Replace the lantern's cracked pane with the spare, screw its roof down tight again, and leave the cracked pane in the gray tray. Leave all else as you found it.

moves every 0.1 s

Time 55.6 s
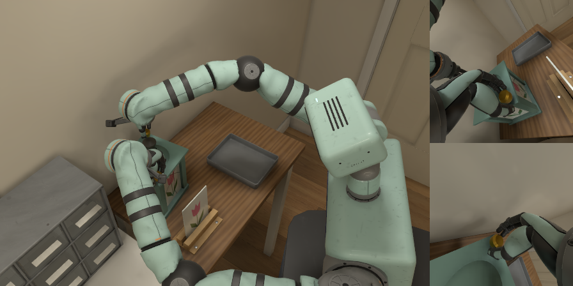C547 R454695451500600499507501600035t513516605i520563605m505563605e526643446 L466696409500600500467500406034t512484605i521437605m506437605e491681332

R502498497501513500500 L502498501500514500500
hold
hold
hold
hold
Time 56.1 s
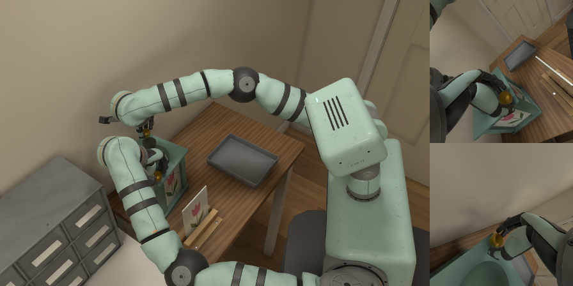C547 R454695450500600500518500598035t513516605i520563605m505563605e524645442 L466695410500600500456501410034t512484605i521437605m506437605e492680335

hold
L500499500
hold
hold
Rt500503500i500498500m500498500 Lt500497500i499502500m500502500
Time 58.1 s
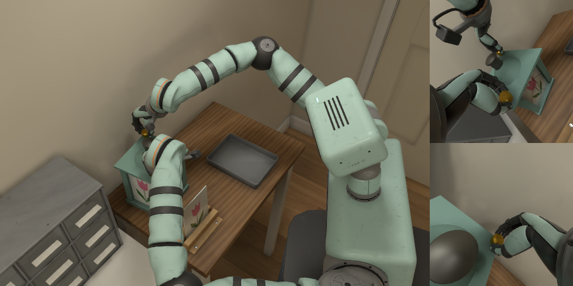C547 R454695450501600500414501551020t514524604i519556605m505556604e539642473 L466696410500600500570500428020t512477604i521445606m506445605e490676322

R501499500499446500500 L501499500500447500500e503472520
R501499500499446501500 L502499499500446500500
R501499499499446501500t499513497 L502499499500446500500
R501499499499446501500 L501498500500446501500
R501499499499447501500 L501498499500447501500
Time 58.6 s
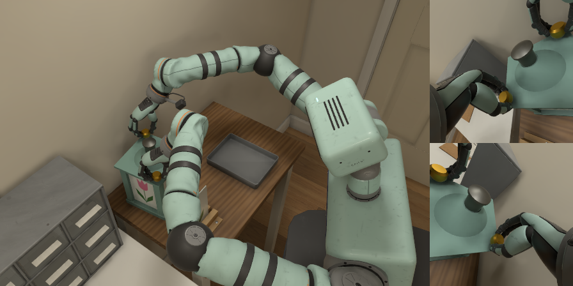C547 R454695451501600500412501453020t513524604i520556605m505556605e543657486 L466696410500600501598500522020t511478604i520446606m506445605e495657337

R501499499499464501500e487517493 L501498499500465501500
L501498499500486501500t505486497
R500499498500497500500
L501498499
hold
Rt500510497i500495499 Lt503488497i499506498m499505498
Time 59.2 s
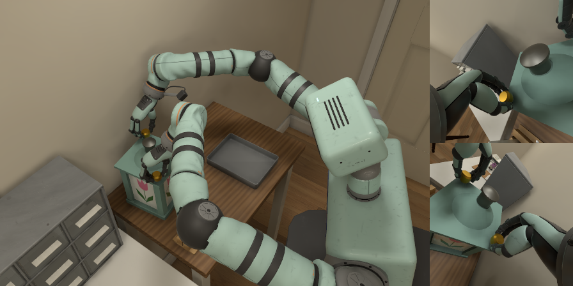C547 R454695451500600500425500434020t513524605i520556605m506556605e541661484 L466696410499600501590500543020t512478604i520446606m506445605e499651345

R501499498500501500500t500504499i500498500m500498500 L501498500500501500500t501495499i499503499m500502499
R501499498500503500500t500499500i500501500m500501500 L501498500500503500500t500501500i500499500m500499500
R501499499500518500500t500499500 L502498499500518500500i500499500
R501499499500536500500t500499500i500502500m500502500 L502499499500536499500t501502500i500498500m500498500
R501498498500547500500t500498500i500503500m500503500 L501499498500547499500t500503500i500498500m500498500e480540465
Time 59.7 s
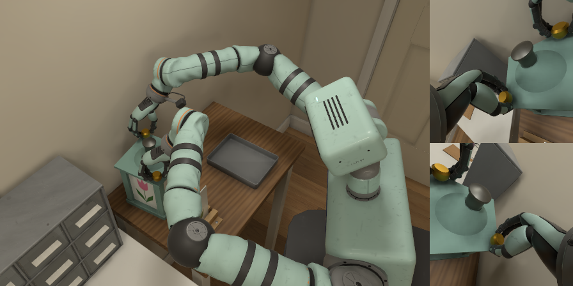C547 R454696451501600500406501467025t513521605i520558605m506558605e543657486 L466695410501600500600499506025t512480604i520443606m505442605e495656338

R502497498500552500500t500495500i500505500m500505500 L501499498500552500500t500505500i500495500m500496500
R501498498501554500500t500494500 L501499498501554501500i500494500m500494500
R501498499501554500500t500496500i500502500m500502500 L500498498501554500500t501503500m500496500
R501497499501554500500e480476461 L500499498500554500500t501501500
R500497499501555500500 L500499499500555500500
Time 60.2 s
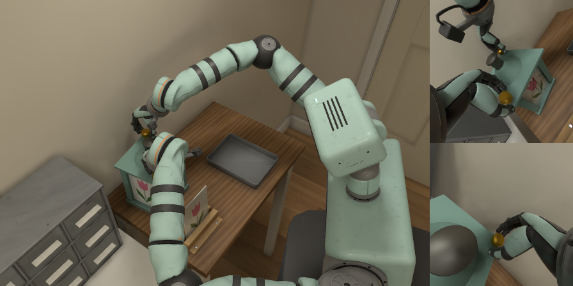C547 R454696451500600498423501564034t513516605i520562605m506562605e540642474 L466695410500600499556499417034t513484604i520437606m505437605e490677323

R501497499501555499500 L501499499501555500500
R501498499501554499500 L501500499501554499500i500501500
R501498500502555499500 L500499500500554500500
R502498499502553499500 L501499500500552500500
R502498498501535500500 L502499500501535500500
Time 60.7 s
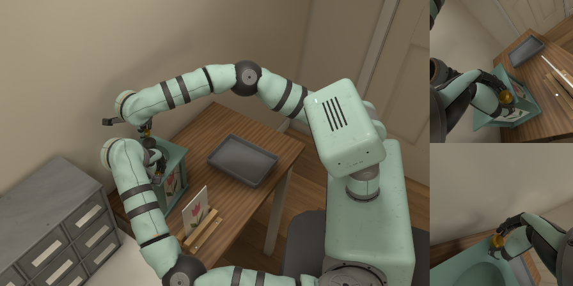C547 R453696451500600500513500599034t513516605i520562605m506562605e526643446 L466696410500600500461501408034t513484604i520438606m505437605e491681332

R502498498500513500500 L502498501501514500500
hold
hold
hold
hold
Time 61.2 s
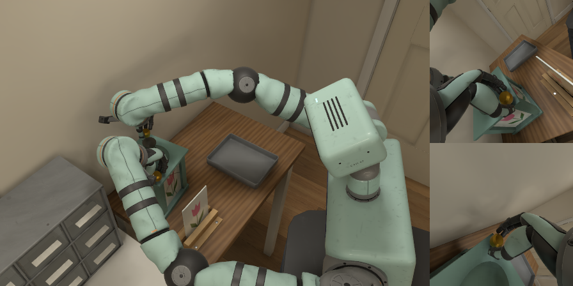C547 R454695451500600499518501598034t513516605i520562605m506562605e524645442 L466695410500600501456501410034t513484604i520438606m505437605e492680335

Rt500506500i500495500m500496500 L501499499t500496500i500506500m500505500
R502499499i500490500m500491500 Lt500490500i500507500m500510500
Rt500506500i500495500m500490500 Lt500489500i500507499m500505500
Rt500505500i500494500m500495500 Lt500496500i500507499m500506500
Rt500502499i500498499m500499499 Li499503499m500502499
Rt500507498i499495499m500497498 Lt501494498i499505499m500505498
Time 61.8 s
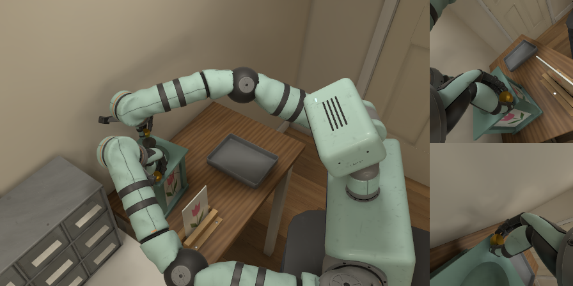C547 R454695451500600499518501598022t513521605i520556606m506557605e524645442 L466695410500600501456501410022t513479605i520445605m505444606e492680335

Rt501512497i499494498m499495498 Lt501487496i499506498m500506497
Rt501514496i499492498m499493498 Lt501486496i499507498m500507497
Lt501486496i499508498m500507497
R502496500 L501497499
R502495500500492500500 L501496499500491501500
R503496500500471500500 L502496499499470501500e497509481
R503496500500453500500 L502496499500454500500
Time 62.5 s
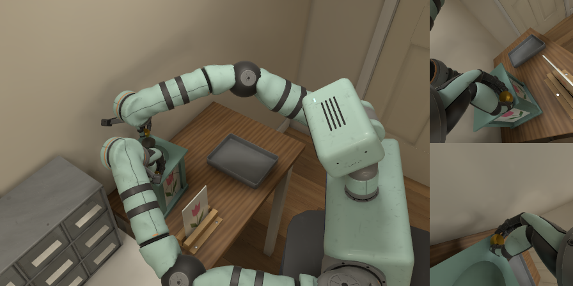C547 R453695451501600500498500600020t513522604i520555605m505555605e527641448 L466695410500600499476499403020t512477604i521446605m506445605e491681331

R503496499500447501500 L503496499501448500500
R503496500499446501500 L503496499500447500500
R502497500499446501500 L502497500500446500500e499483493
R502497501499447501500 L502497500501447500500
R502496501499446500500 L501496500501447500500
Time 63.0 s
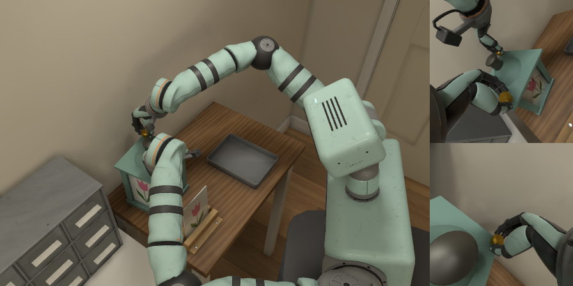C547 R454695450501600500414501550020t514523604i520555606m505555605e540643475 L466695410500600500570500428020t512478604i521446605m506445605e490674322

R502497500499446500500 L501496500500447500500
R501499500499447501500 L501498500500446500500t503486496m499507498
R500499501499447501500 L501499499499446500500
R500499501499447500500 L501498499499447500500
R501499500499455500500 L501496499499455501500
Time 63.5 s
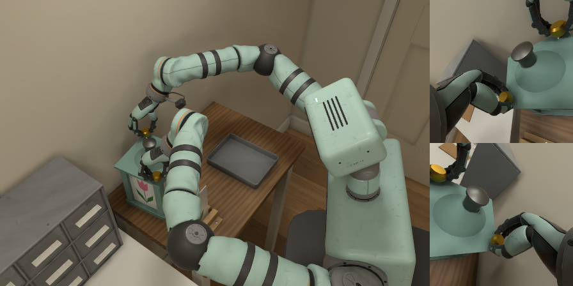C547 R454694451501600501412501453020t513523604i521555606m505556605e543658485 L466695410501600501597499522020t512478604i521446605m505445605e496654340

R501498499498475501500 L502495499500476501500
R501497499 L502495499500493500500
hold
hold
hold
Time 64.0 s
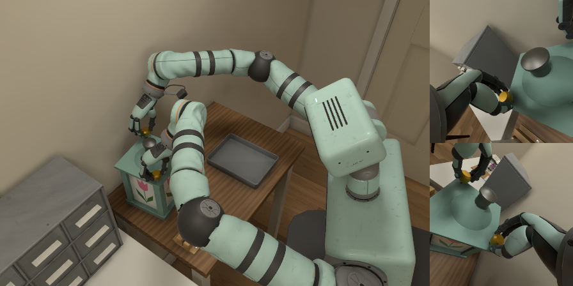C547 R454694451500600499424499434020t513523604i521555606m505556605e540661485 L466694410500600500590500543020t513478604i521446605m505445605e500650346

hold
hold
L502498498
R501497497
hold
hold
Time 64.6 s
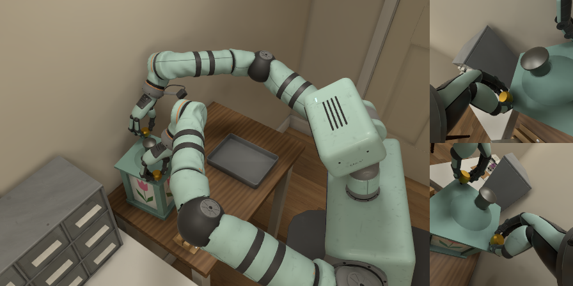C547 R454694450500600499424499435020t513523604i521555606m505556605e540661484 L466694410500600500590500543020t513478604i521446605m505445605e500650345

R503488501501501500500 L501488496500501500500
R507481505501503500500 L500480493500503500500
R518486516500509500500 L498485482500509500500e491503479
R527495528500515500500 L497494472500515500500
R531500534500518500500e537492525 L495499467500517500500
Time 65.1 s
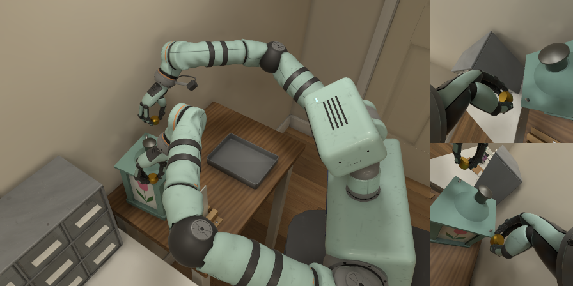C547 R462689460499600500414499448020t513523604i521555606m505556605e549657491 L465689401500600500596500527020t513478604i521446605m505445605e497649335

R532504535500518499500 L493500465500518500500
R531513534500517499500 L493500465500519500500
R528524531500516499500 L494500466500518499500
R520537521501511499500t500512497i498492498 L494500466500518499500
R511547511501506499500 L493500465500518500500e499527460
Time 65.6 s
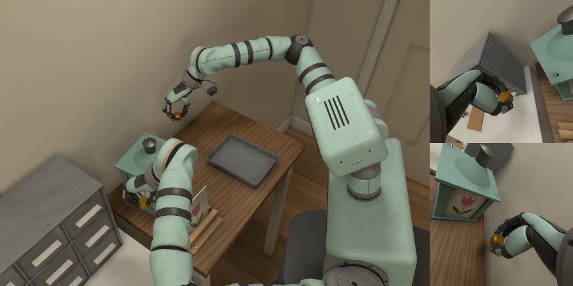C547 R476704476500600500404500474020t512523604i520555606m505556605e569658501 L461690383500600501600500491020t513478604i521446605m505445605e492659309

R505552504 L492501465500518500500e503525460
R502552500500501500500 L493504465499518500500e506523462
R501551499 L494513467499518500500
R501547499 L495526470500516499500
R501537499e491515499 L497538479500511499500
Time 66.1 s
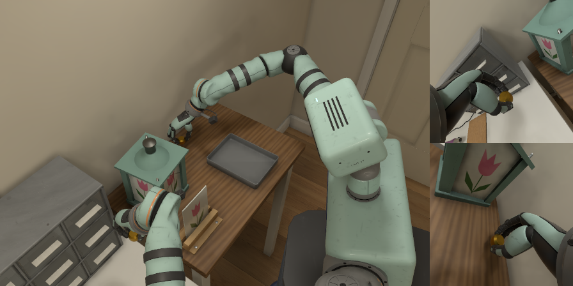C547 R477732477501600500403501475020t511523604i520554606m505556605e567668502 L457699365500600500592500460020t513478604i521446605m505445605e496674287

R501526499e491510498 L499548489500506500500
R501519499e492509498 L500552495
R501514500e496507499 L501552498
R501506500 L501550500
Rt503513496m501493497 L501547500
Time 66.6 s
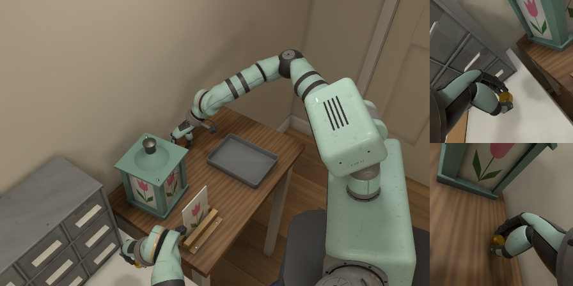C547 R476741477501600500403501475020t511523604i520554606m505556605e565671502 L456728364500600500590500457020t513478604i521446605m505445605e500691282

R501498499 L501536499500500500500
L502526499
L502518499
L501513500
L501507500
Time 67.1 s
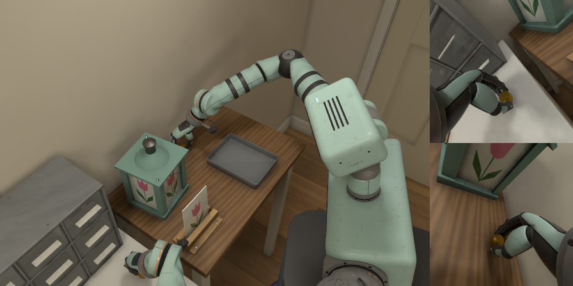C547 R476741477501600500403501475020t512522604i520554606m506555605e565671502 L457741364500600500590500457020t513478604i521446605m505445605e502700282

hold
hold
Rt501507499i499496499m500497499 Lt501493498i499504499m500503499
Rt499500500i500499500m500499500 Lt500501500i500501500m500501500
R501498499t500499500i500501500m500501500 Li500499500m500499500
Rt500499500i500502500m500502500 Lt500501500i500498500m500498500
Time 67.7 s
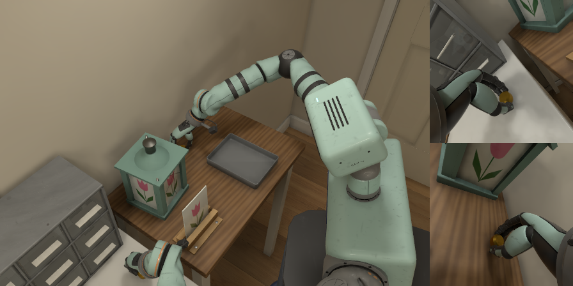C547 R476741477501600500403501475023t512520604i520555606m506556605e565671502 L457741364500600500590500457022t513480604i521446606m505445606e502700282

Rt500499500i500503500m500503500 Lt500501500i500497500m500497500
Rt500498500i500503500m500503500 Lt500502500i500497500m500497500
Rt500494500i500508500m500506500 Lt500508500i500490500m500492500
Lt500513500i499486500m500487500
Rt501497500 Lt500510500
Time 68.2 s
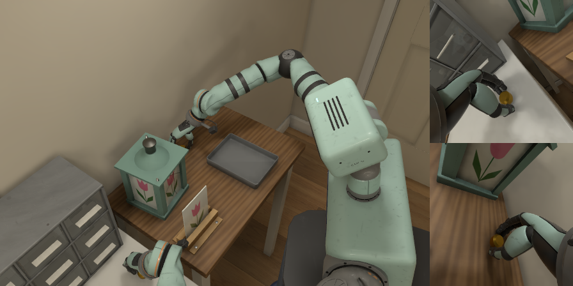C547 R476741477501600500403501475034t512516604i520562606m506562605e565671502 L457741364500600500590500457038t513486605i521436606m505436606e502700282

hold
Rm499501500
hold
R501493499 L501493499
R501483499 L501484499
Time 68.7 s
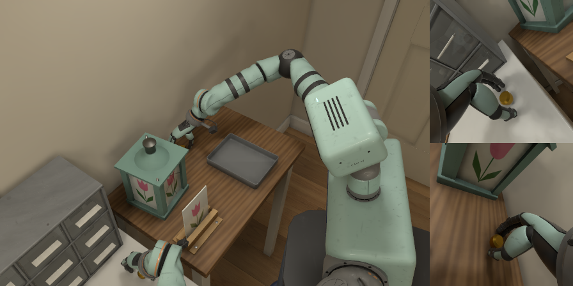C547 R476740477501600500403501475037t513515604i520564606m505564605e565671502 L457740363500600500590500457050t512492604i520429606m505429606e502700282

R501471499 L501472500
R501458499 L501460500
R502451499 L501452499
R503448499500501500500 L501448499
R505451496500506500500 L501447500
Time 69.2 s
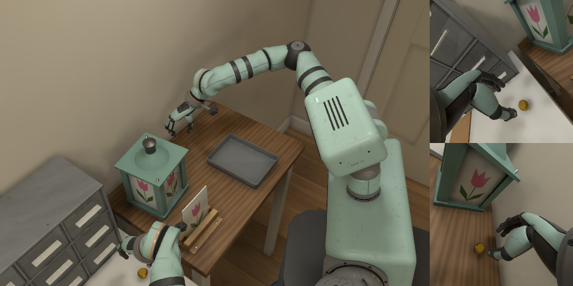C547 R477718477500600501403500476037t513515604i520564606m505564605e570663502 L457718363500600500590500457050t512492604i520429606m505429606e499687282

R510459493500512500500 L501448500
R513469491500516500500 L501448501500501500500
R515480489500517500500 L501448505500502500500
R515486489500518500500 L502450512500503500500
R514488489499518500500 L502453521500505500500
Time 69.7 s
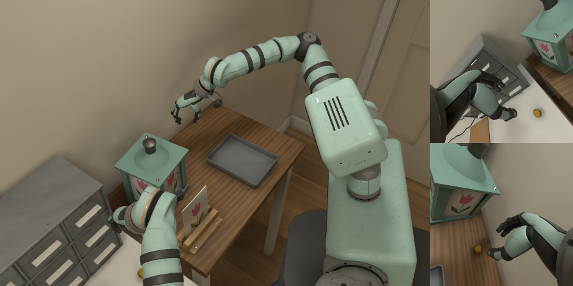C547 R483703472500600501400500505037t513515604i520564606m505564605e575656502 L457690366500600500589500454050t512492604i520429606m505429606e496671288

R514487490499518500500e501489497 L502460530500507500500
R515487490500518499500 L503470539500509500500
R515488489500517500500 L504480545500511501500
R514489490500516500500 L505489548501512501500e492501544
R511490492500514500500 L505495550501513501500e494506546
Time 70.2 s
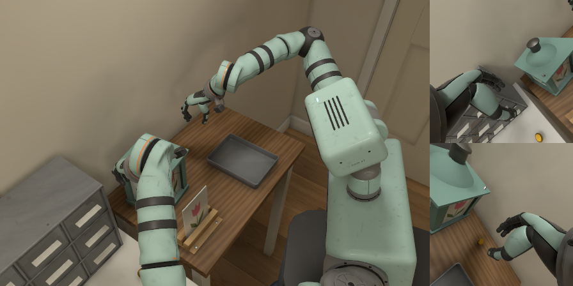C547 R491697467499600500407499538037t513515604i520564606m505564605e575650500 L458676389501600500579499439050t512492604i520429606m505429606e492664309

R508492493500510500500 L504499550501513501500e497505546
R505495496500506500500 L504501550501513501500e500505547
R503497497 L504502550501512501500e503505549
L504502549501512501500
R501498499 L504502546501511501500
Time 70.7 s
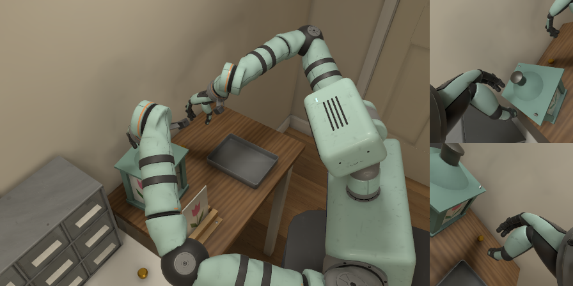C547 R493695465499600500412499547037t513515604i520564606m505564605e574649500 L460676417501600499562499421050t512492604i520429606m505429606e493665335

L503501537501509501500
L503500525501507501500
L502500513501504501500
L501500504
hold
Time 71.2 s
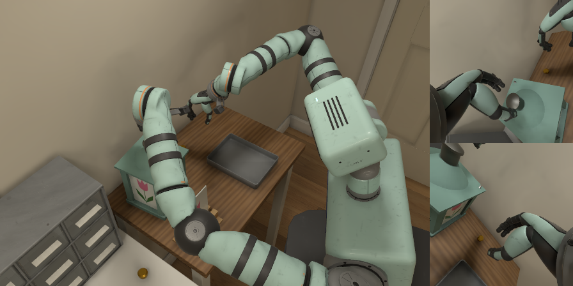C547 R493695465499600500412499547037t513515604i520564606m505564605e574649500 L461677430500600499553499415050t512492604i520429606m505429606e497663348

hold
hold
L500505499t500498500m500501500
L499512499t500494500i500502500m500503500
L499516498501500500500t500498500i500501500m500502500
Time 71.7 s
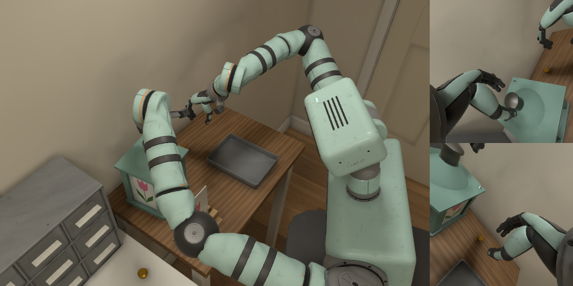C547 R493695465499600500412499547037t513515604i520564606m505564605e574649500 L460680431500600500553500415048t513490604i520429606m505430606e497665347

L500518498t500496500i500501500m500502500
L501516498t500501500i500501500
L501512498
L502505498t500502500
hold
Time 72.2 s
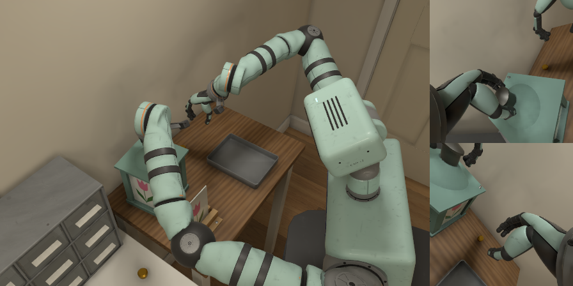C547 R493695465499600500412499547037t513515604i520564606m505564605e574649500 L460688430500600501553500415045t513489604i520431606m505432606e495671345

L501499499m500499500
hold
Lt501494500i498506500m499506500
L501498498t501490500i499503501m498503501
Li499503501m498503501
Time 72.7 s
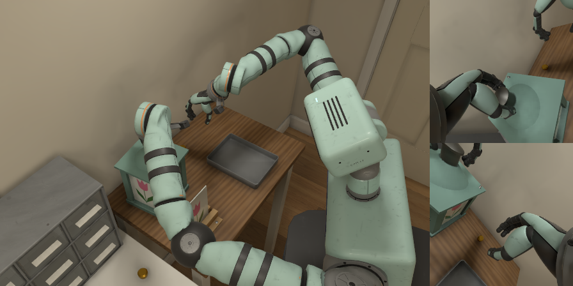C547 R493695465499600500412499547037t513515604i520564606m505564605e574649500 L460688430500600500553500415039t513486605i519434606m504435606e495671345

Lt501491500i500503501m499503501
Li500504500m500504501
Lt501490499i500505500m500504500
Lt502489499i500505500m500505500
Lt501489498i500505500m500505499
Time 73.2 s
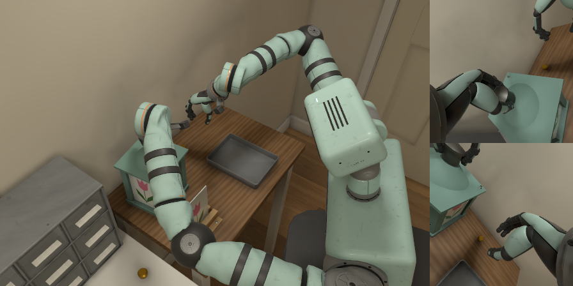C547 R493695465499600500412499547037t513515604i520564606m505564605e574649500 L460688430500600500553500415026t514478605i519439607m503439607e495671345

Li500505499m500505499
Lt500493499i499506499m500505499
Lt500495499m500505499
Lt499496499
Lt499497499
Rt500503500i500496500m500497500 L501497499
Rt500505500i500494500m500495500 L501492498
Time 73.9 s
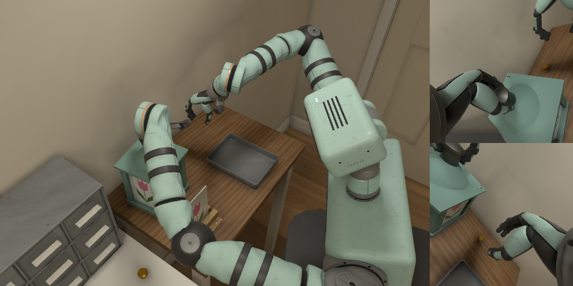C547 R493695465499600500412499547034t513516604i520562606m505563605e574649500 L460688430500600500553500415025t513480605i518442606m503443607e495671345

Rt500502500i500497500m500498500 L501485498
Rt500505499i500497499m500498499 L502477497
R501497498t500501500m500498500 L505474494
R499492494t500503500i500497500m500498500 L513481479
R495489488500500499500t500507499i499496500m500496500 L522491463
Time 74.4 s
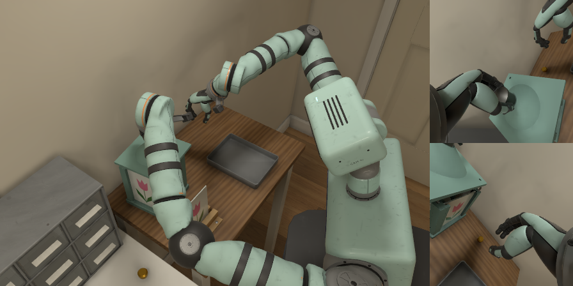C547 R492694464499600500412500547025t513520604i520558605m505559605e574649499 L464678425499600501553501415025t513480605i518442606m503443607e495666342

R489492475t501512497i499494499m500494498 L526497454
R484497463t500499500i500502500m501500500 L527499453
R481499458 L526500453
R480500458m500504501 L524500452
R480501457 L516499450
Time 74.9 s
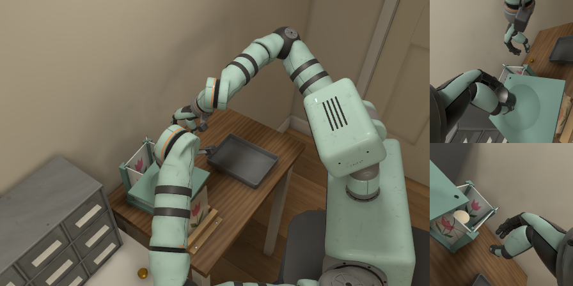C547 R482693443501600500412501547025t513521604i520558605m506558605e556645490 L477679399499600501553502415025t513480605i518442606m503443607e490669315

R480500456 L507499448
R481500458 L495500449
R483500464 L484499451
R488500473500499500500 L476499454
R493499483 L473500456e509513474
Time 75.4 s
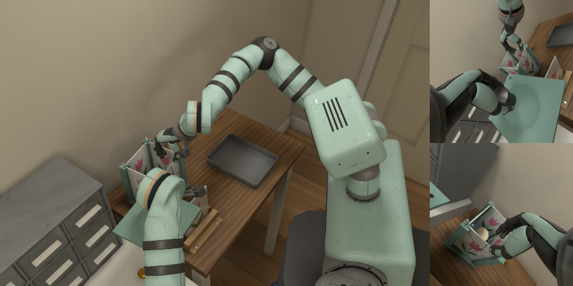C547 R473694424501600500412501547026t513521604i520559605m505559605e539643474 L469679372500600501553501415025t513480605i518442606m503443607e495672291

R498499493 L472499457e509512477
L472499458
L473499460
R501498500 L476499464
L482499473
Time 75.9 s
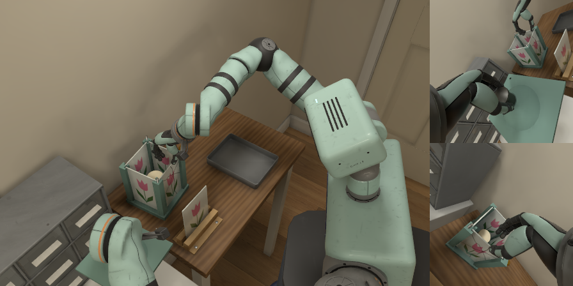C547 R472694423501600500412501547026t513521604i520559605m505559605e538643472 L454680350500600501553501415025t513480605i518442606m503443607e500676280

L489499482
L496498491
hold
hold
hold
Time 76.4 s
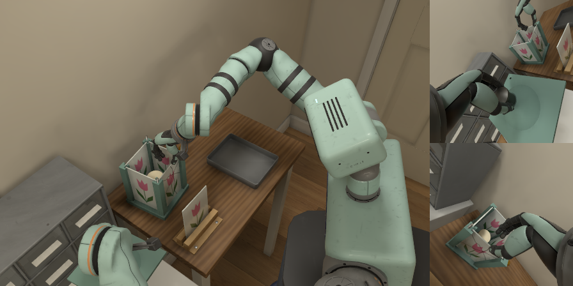C547 R472694423501600500412501547026t513521604i520559605m505559605e538643472 L452680346500600501553501415025t513480605i518442606m503443607e501676278

L501498501
hold
R502498502
hold
R502499502
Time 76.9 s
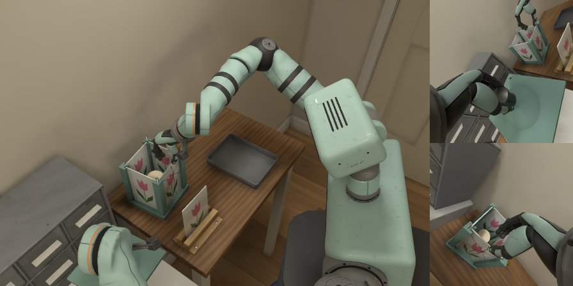C547 R472694423501600500412501547026t513521604i520559605m505559605e538643473 L452680347500600501553500415025t513480605i518442606m503443607e501676278

hold
hold
R501498500
R501503500t500504500i500498500m500499500
R502513500500500501500t501519495i499491498m500491497
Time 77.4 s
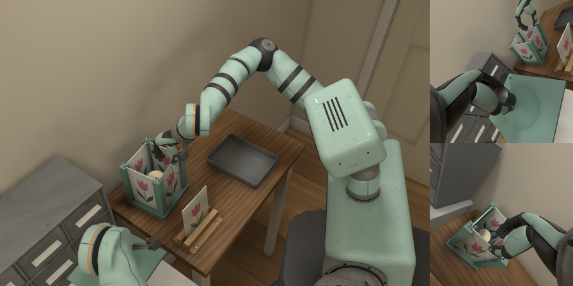C547 R472696423501600500412501547023t513522604i520558605m505559605e538643473 L452680346500600501553500415025t513480605i518442606m503443607e501676278

R502521500t500505499i500497499m500498499
R501524500t502518493i499490497m500491497
R501524500t499490502i501503501m500503502
R501520500t499490503
R501513501t499486504i501506502
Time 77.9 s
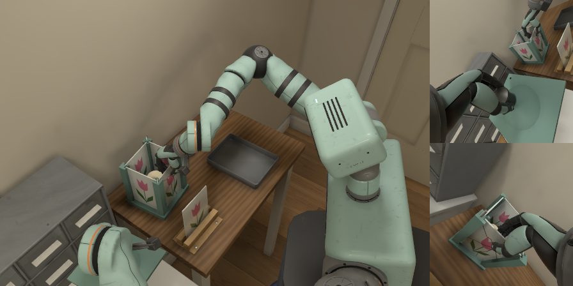C547 R472708423500600500412500547017t513525604i520555605m505556605e535649473 L452680347500600501553500415025t513480605i518442606m503443607e501676278

R502505501t500494502
Rt500498500
hold
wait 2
Rt501511500i498489500m498489500
hold
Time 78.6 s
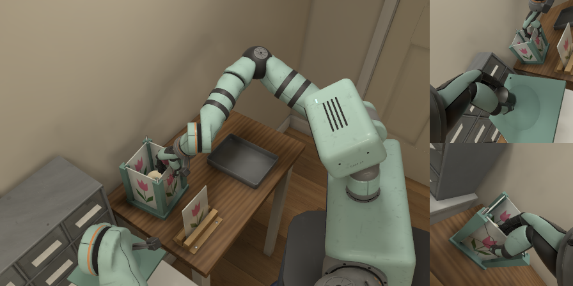C547 R472709423500600500412500547019t513523604i520555606m505555606e535650474 L452680347500600501553500415025t513480605i518442606m503443607e501676278

hold
hold
Ri499499500
Rt500502500
Rt499503500
Rt499504500
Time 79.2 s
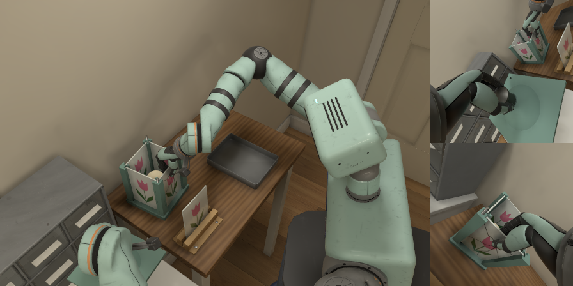C547 R472709423500600500412500547001t513532605i518546606m503546606e535650474 L452680347500600501553500415025t513480605i518442606m503443607e501676278

Rt499504499i500499499
Ri500498498m501498499
Rt499504498i500497498
Rm501497498
R501497500t498503497i500496499m500497498
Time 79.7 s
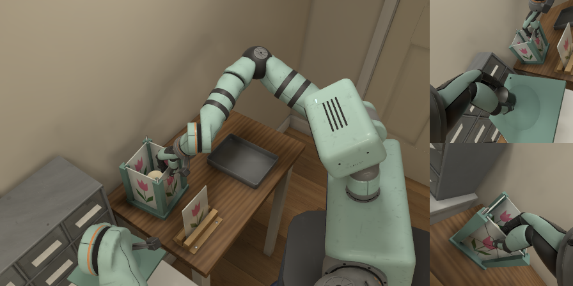C547 R472709423500600500412500547000t513533604i518546605m504546605e535650474 L452680347500600501553500415025t513480605i518442606m503443607e501676278

R501491500i500496500
R502485500
R502479500
R501474501
R501468501
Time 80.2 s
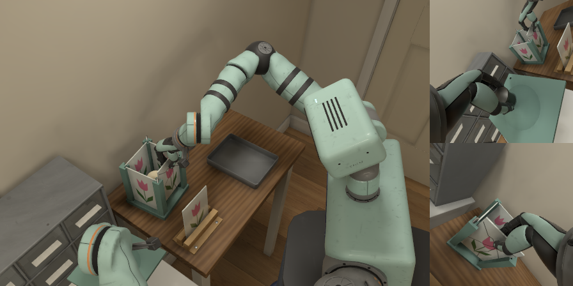C547 R472699423500600500412500547000t511532603i518545606m504545604e537646473 L452680347500600501553500415025t513480605i518442606m503443607e501676278

R502463500
R502462500
R501461501
R501462501
R502462500
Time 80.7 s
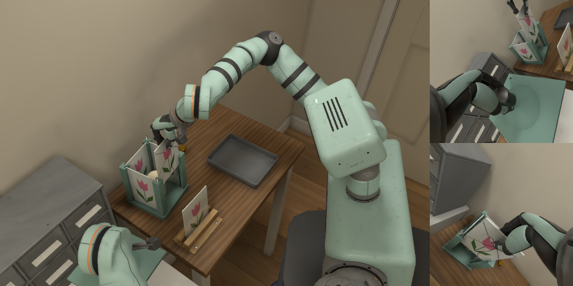C547 R472679423500600500412500547000t511532603i518545606m504545604e541637471 L452680347500600501553500415025t513480605i518442606m503443607e501676278

R503459500
R506460503500501500500
R521473512498502498500
R537487522497502495500
R545496527496502494500
